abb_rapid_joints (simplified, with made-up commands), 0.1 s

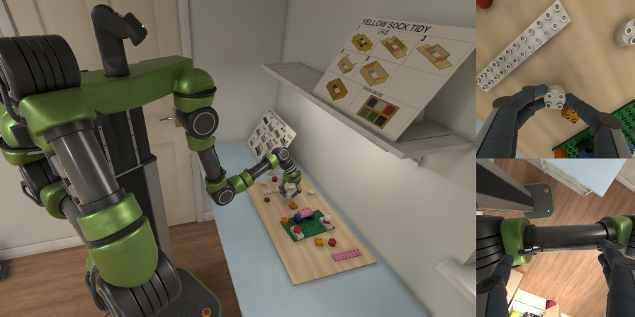R joints 3 79 131 2 110 -2, 248 -232 1394, 0 0 -100, 100 0 0, 126, tips 0 -75 146, 12 74 147, -12 74 147. L joints 73 8 103 33 -87 128, 274 643 830, 0 0 -100, 96 27 0, 25, tips 0 22 146, 12 -20 147, -12 -20 147. Torso joints 595. Base. Camera 726 -324 1699, -54 65 -54, 76 65 2
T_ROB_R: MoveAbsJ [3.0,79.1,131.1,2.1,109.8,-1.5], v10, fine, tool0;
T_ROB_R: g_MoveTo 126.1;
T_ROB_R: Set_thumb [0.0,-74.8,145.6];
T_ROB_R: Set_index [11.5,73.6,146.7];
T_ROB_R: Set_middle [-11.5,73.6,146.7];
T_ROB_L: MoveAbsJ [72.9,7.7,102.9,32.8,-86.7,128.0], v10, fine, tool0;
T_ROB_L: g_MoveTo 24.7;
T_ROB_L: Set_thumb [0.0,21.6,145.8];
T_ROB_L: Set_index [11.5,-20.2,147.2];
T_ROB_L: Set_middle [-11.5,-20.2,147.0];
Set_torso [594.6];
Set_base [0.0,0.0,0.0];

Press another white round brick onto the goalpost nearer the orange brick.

T_ROB_R: MoveAbsJ [3.0,79.1,131.1,2.1,109.9,-1.6], v10, fine, tool0;
T_ROB_L: MoveAbsJ [67.6,7.8,110.2,33.8,-95.0,129.1], v300, fine, tool0;
T_ROB_L: g_MoveTo 7.1;
T_ROB_L: Set_thumb [0.0,-5.5,132.8];
T_ROB_L: Set_index [11.5,-0.2,138.7];
T_ROB_L: Set_middle [-11.5,-0.2,138.5];
